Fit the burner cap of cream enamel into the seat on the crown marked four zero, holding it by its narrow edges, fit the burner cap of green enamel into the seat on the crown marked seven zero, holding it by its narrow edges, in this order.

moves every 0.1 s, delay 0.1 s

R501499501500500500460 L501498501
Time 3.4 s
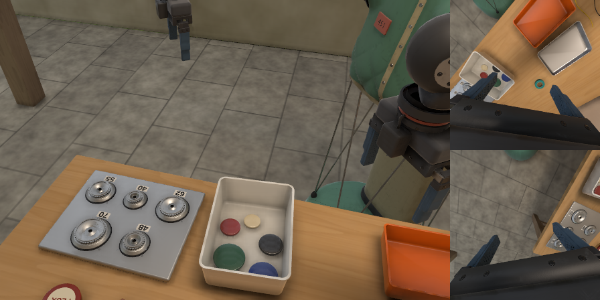C542 R471612471500600500535500406110e481574596 L564605347500600500535500406110e688545323

R504502496500500500460
R509506487500500500460
R515511475500500500460
R520515465500500500478
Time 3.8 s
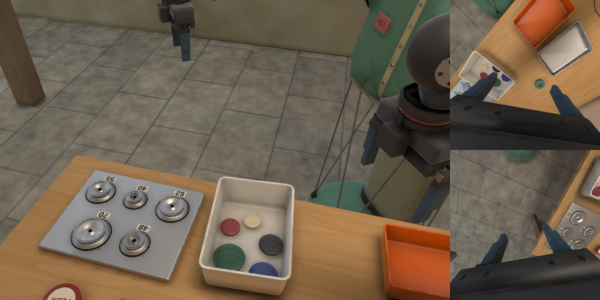C542 R474614467500600500535500406063e480575594 L564605347500600500535500406110e688545323

R523518460e490507458 L502499501
R525519457e491506455
R525519457e492508454
R526520457e493511453
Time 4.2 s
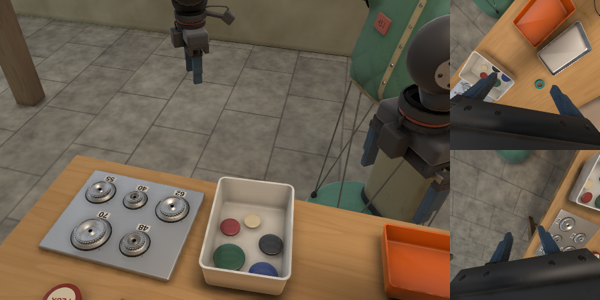C542 R483622450500600501535501406052e477577578 L564605347500600500535500406110e688546323

R525520457e495510450 L501498502
R525519457
R525519457
R525519457
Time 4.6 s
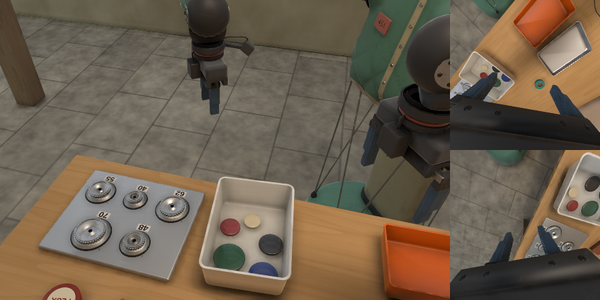C542 R493631432500600501535501406052e475580559 L564605347500600500535500406110e688545323

R525519458 L501498502
R525519457e504512450
R525521457e506512451
R524520458e508513452
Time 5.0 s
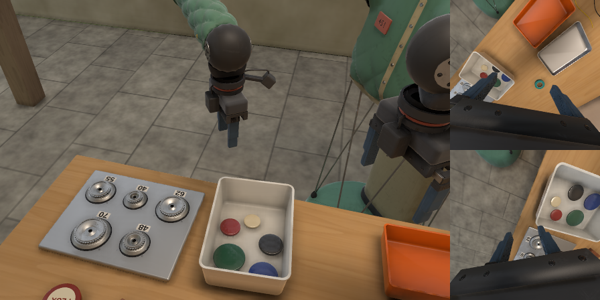C542 R503639414500600501535501406052e476584539 L564605347500600500535500406110e688545323

R525524458e510516451
R523524460
R521530464
R519536469 L501498502
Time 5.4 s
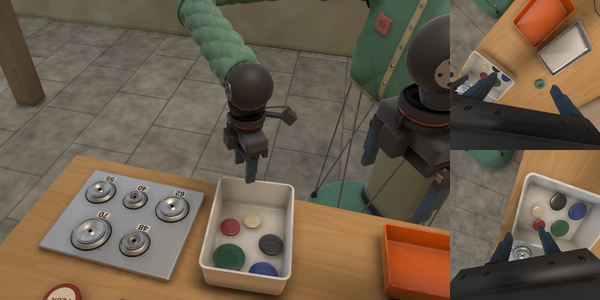C542 R513650396500600501535501406052e480589521 L564605347500600500535500406110e688545323

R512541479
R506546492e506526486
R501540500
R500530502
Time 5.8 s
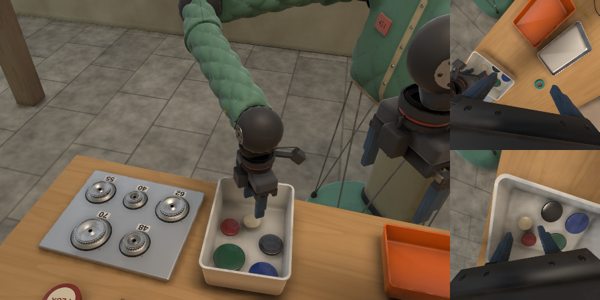C542 R517668389500600501535501406052e484599510 L564605347500600500535500406110e688545323

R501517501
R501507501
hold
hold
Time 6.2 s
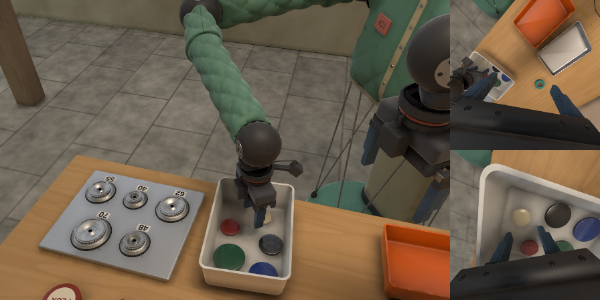C542 R517675389500600501535500406052e484603510 L564605347500600500535500406110e688545323

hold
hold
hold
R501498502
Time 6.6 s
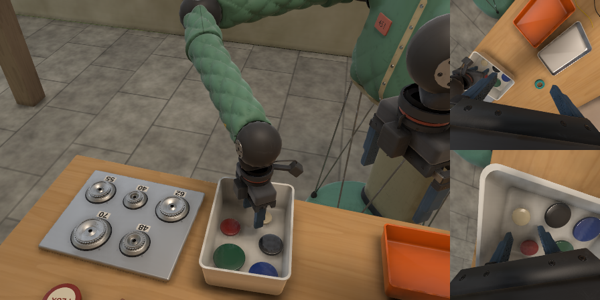C542 R517675389500600500535500406052e484603510 L564605347500600500535500406110e688545323

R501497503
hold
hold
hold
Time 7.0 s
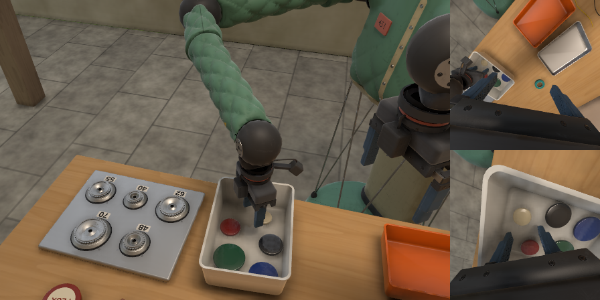C542 R517674389500600500535500406052e484603511 L564605347500600500535500406110e688545323

R505498503499492500500
R510498505499484500500
R512499506500480500500
R513500506500480500500
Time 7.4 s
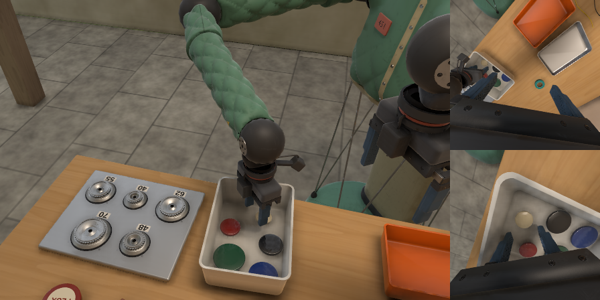C542 R520674390500600500548500412052e484603511 L564605347500600500535500406110e688545323

R511503505500480500500e502501495
R509505504500483500500
R506509503500489500500
R503513502
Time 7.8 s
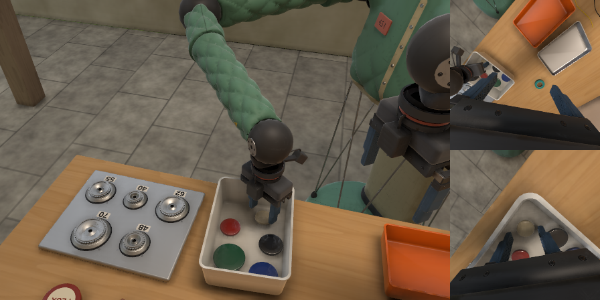C542 R524676392500600500569500428052e484603511 L564605347500600500535500406110e688545323

R501509502
R500503501
hold
R501499501500500500460
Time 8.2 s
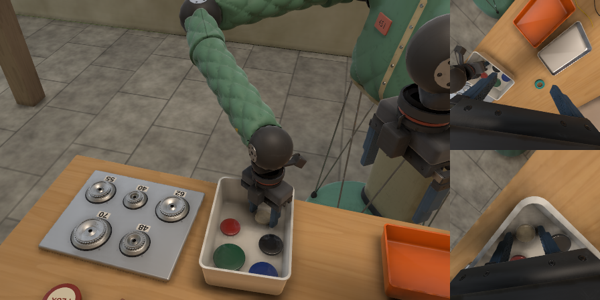C542 R524680392500600500570500429052e484605511 L564605347500600500535500406110e688545323

R501499502500500500460
R501499501500500500460
R500498501500500500460
R501498501500500500490
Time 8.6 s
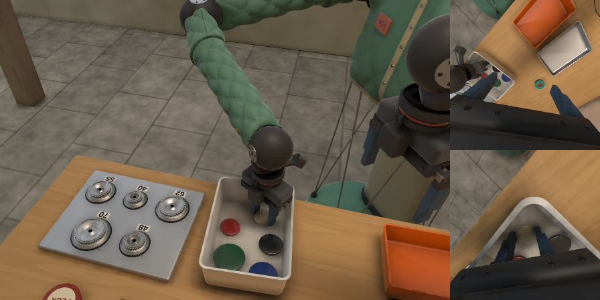C542 R524680392500600500570500429039e484605511 L564605347500600500535500406110e688545323

R501498501499500500490
R501498501499500500490
hold
hold
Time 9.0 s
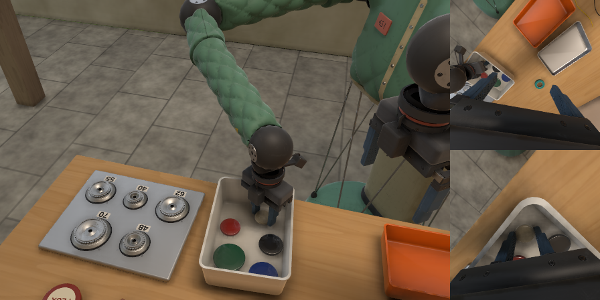C542 R524680392500600500570499429039e484606511 L564605347500600500535500406110e688545323

hold
hold
R501488501
R501476501
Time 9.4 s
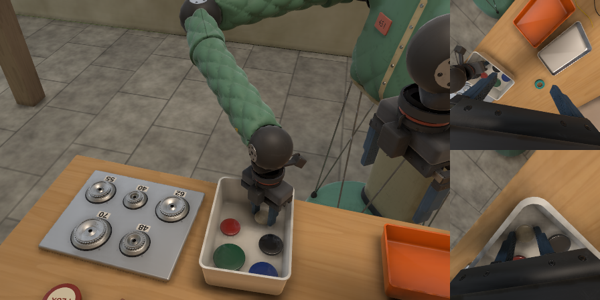C542 R524680392500600500570499429039e484606511 L564605347500600500535500406110e688545323

R500461501e500479495
R499452502
R496446502
R489450504
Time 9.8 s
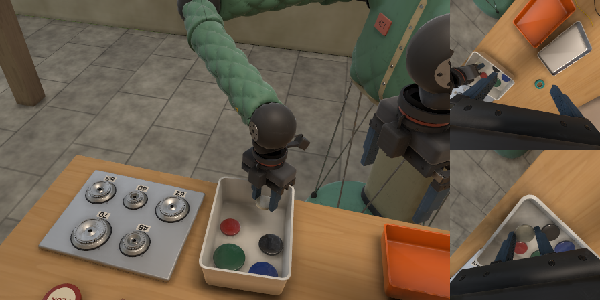C542 R524664392500600499570499429039e483597512 L564605347500600500535500406110e688545323

R473466505
R457485508
R449500509e496502512
R446505510e496502512
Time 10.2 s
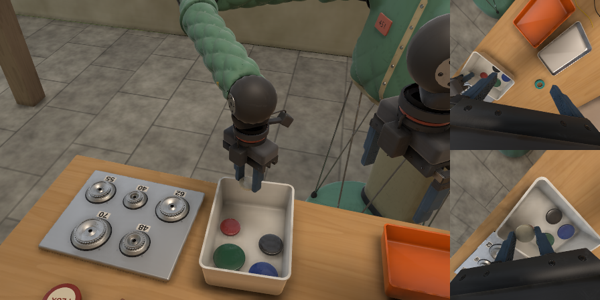C542 R511653394501600500570499429039e481591516 L564605347500600500535500406110e688545323

R448507509500500501500
R448508510
R449507509
R448507509e499506504
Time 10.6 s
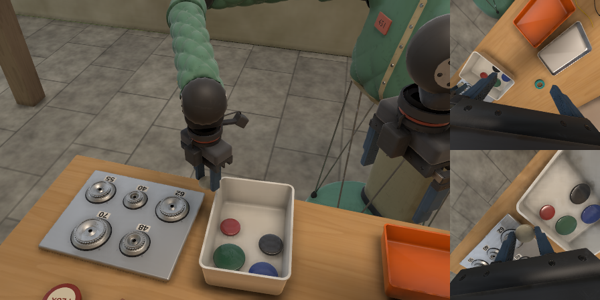C542 R489656397501600500570500429039e479592523 L564605347500600500535500406110e688545323

R447507509
R448507509
R449508510
R449511510e502510495
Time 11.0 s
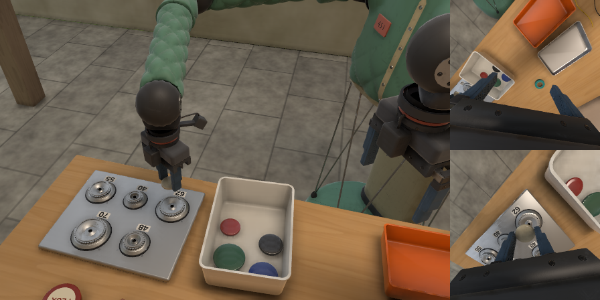C542 R467660400501600500570500429039e478594526 L564605347500600500535500406110e688545323

R454515508e503511491
R460520507e503513487
R475524505
R487518503
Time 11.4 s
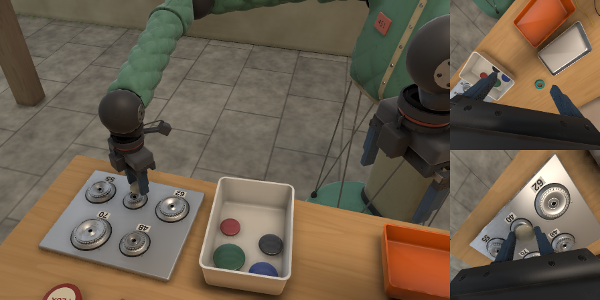C542 R448668403501600500570500429039e479598526 L564606347500600500535500406110e688545323

R496509502
R499503502
hold
R501499501
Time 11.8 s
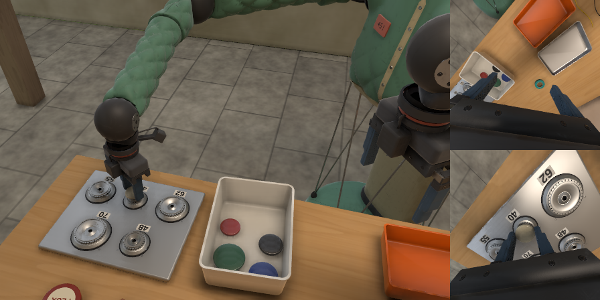C542 R446672403500600500570500429039e479601526 L564605347500600500535500406110e688546323

hold
hold
hold
R501501501
R501503501
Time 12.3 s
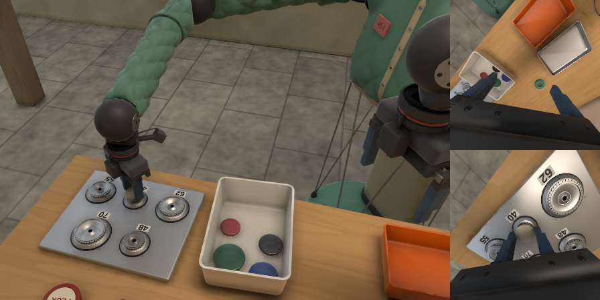C542 R446672403500600500570500429039e479601526 L564605347500600500535500406110e688546323

R501504501
R501503501
R501502501
hold
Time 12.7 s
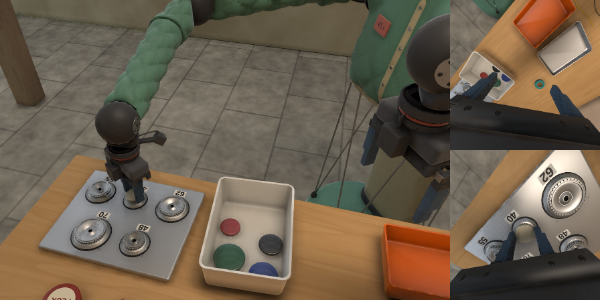C542 R446674403500600500570500429039e479603526 L564605347500600500535500406110e688546323

hold
R501500501
hold
hold
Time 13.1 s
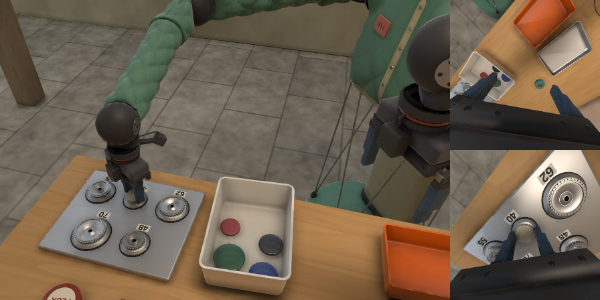C542 R446674403500600500570500429039e479603525 L564605347500600500535500406110e688546323

R501500501500500500515
hold
hold
hold
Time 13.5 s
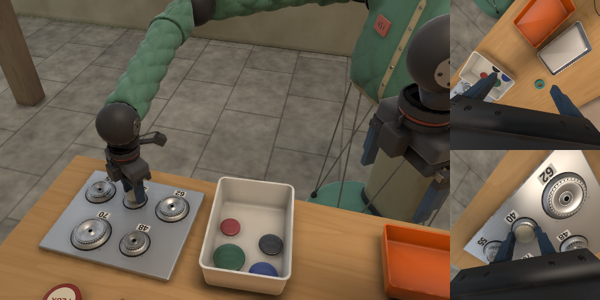C542 R446675403500600500570500429052e479603525 L564605347500600500535500406110e688546323

hold
hold
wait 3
R504488499500500500528
R509477496500501500500
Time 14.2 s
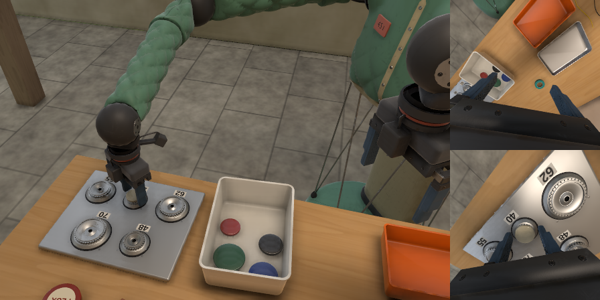C542 R446675403500600500570500429054e479603525 L564605347500600500535500406110e688546323

R521470487499504501500
R532472479499507501500e505488479
R542476472499510502500
R545481470499511502500
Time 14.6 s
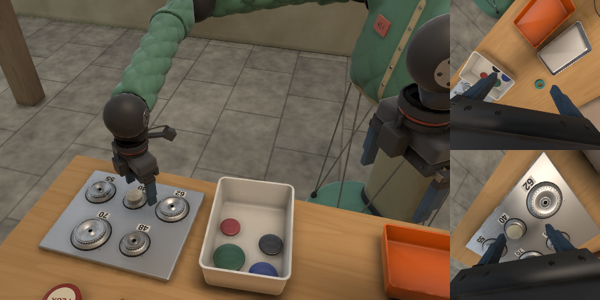C542 R454665398499600499567500425082e480598523 L564605347500600500535500406110e688546323

R547485469499511502500
R547485469499511501500e511494465
R548485469499511501500
R547485469499511502500
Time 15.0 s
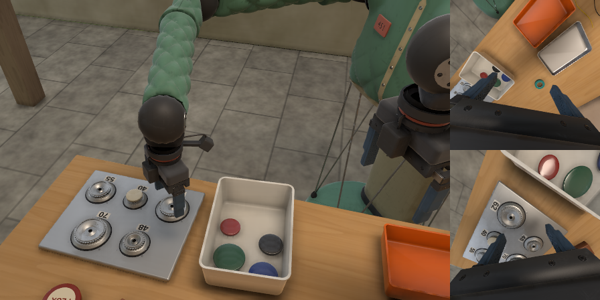C542 R473659385496600498554501416082e483594512 L564605347500600500535500406110e688546323

R547486469498510502500
R546489470498510502500e517497461
R545500470499511501500e519502461
R540514473499510501500e519510462
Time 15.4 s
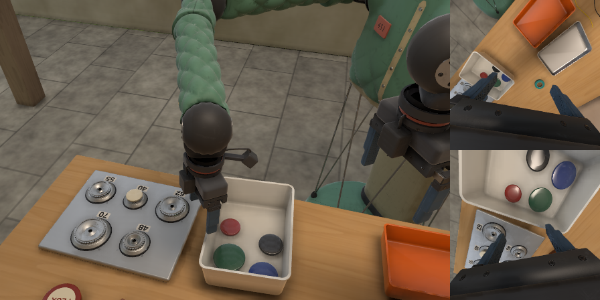C542 R492654372493600497540500408082e488591500 L564605347500600500535500406110e688546323

R525534485499507501500e514523474 Le494497499
R509545496e508529486
R501541502
R500528502
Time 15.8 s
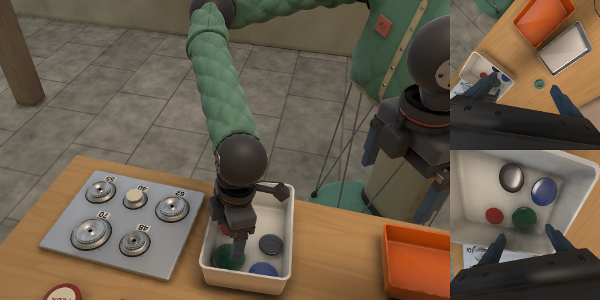C542 R503666364491600498530500405082e493597491 L564605347500600500535500406110e687545323

R502514501
hold
R501499501
hold
